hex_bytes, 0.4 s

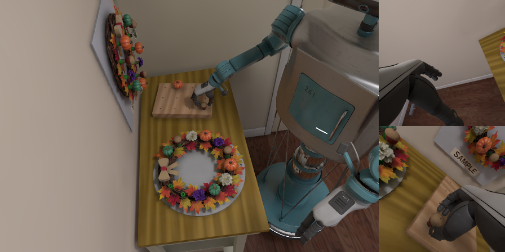R -30 968 881, 1 100 0, -99 1 12, 38, tips 15 20 124, 21 73 126, 4 74 125. L 245 689 213, 0 100 0, 83 0 56, 96, tips 15 12 123, 21 -106 124, 4 -106 125. Base. Camera 1046, -8 79 61, 99 10 0

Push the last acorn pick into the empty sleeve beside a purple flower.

7FC800824800800800B5A80281C7FA8007D88008007CB800800800800800800800000800800800800800800800800800800800800
